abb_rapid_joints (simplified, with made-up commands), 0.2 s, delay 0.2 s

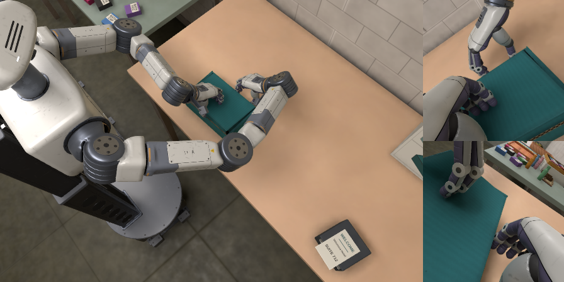R joints 62 31 -69 51 -65 79 97, 594 -182 856, -15 13 -98, -5 99 14, 55, tips 15 12 124, 21 82 125, 4 82 125, -13 83 122, -27 85 110. L joints 62 -1 -87 98 26 -97 97, 449 -151 909, -2 -10 -99, -100 -5 2, 63, tips 15 -8 124, 21 -85 125, 4 -87 125, -13 -86 121, -27 -87 109. Torso joints 731. Camera 140 -618 1933, 20 33 -92, 75 -66 -7
T_ROB_R: MoveAbsJ [62.1,31.3,-69.2,51.0,-65.2,78.7,97.3], v10, fine, tool0;
T_ROB_R: g_MoveTo 55.3;
T_ROB_R: Set_thumb [15.0,11.7,124.5];
T_ROB_R: Set_index [20.7,81.9,125.2];
T_ROB_R: Set_middle [4.3,82.1,125.2];
T_ROB_R: Set_ring [-12.7,82.9,121.9];
T_ROB_R: Set_little [-27.1,84.8,109.5];
T_ROB_L: MoveAbsJ [62.0,-1.4,-87.0,98.3,26.4,-97.1,97.3], v10, fine, tool0;
T_ROB_L: g_MoveTo 62.9;
T_ROB_L: Set_thumb [15.4,-8.2,124.2];
T_ROB_L: Set_index [21.0,-85.0,124.9];
T_ROB_L: Set_middle [3.9,-87.2,124.8];
T_ROB_L: Set_ring [-12.7,-86.4,121.5];
T_ROB_L: Set_little [-27.3,-87.1,109.5];
Set_torso [730.5];

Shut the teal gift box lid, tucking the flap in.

T_ROB_R: g_MoveTo 55.4;
T_ROB_R: Set_thumb [15.1,12.2,124.4];
T_ROB_R: Set_index [20.6,81.9,125.2];
T_ROB_R: Set_middle [4.4,82.4,125.2];
T_ROB_R: Set_ring [-12.1,83.5,121.9];
T_ROB_R: Set_little [-27.3,85.3,109.6];
T_ROB_L: MoveAbsJ [60.6,-1.1,-84.1,95.2,31.4,-95.0,94.2], v80, fine, tool0;
T_ROB_L: g_MoveTo 61.8;
T_ROB_L: Set_thumb [15.5,-8.0,124.2];
T_ROB_L: Set_index [21.0,-85.2,124.9];
T_ROB_L: Set_middle [3.9,-83.9,124.8];
T_ROB_L: Set_ring [-12.7,-86.5,121.4];
T_ROB_L: Set_little [-27.3,-87.4,109.6];
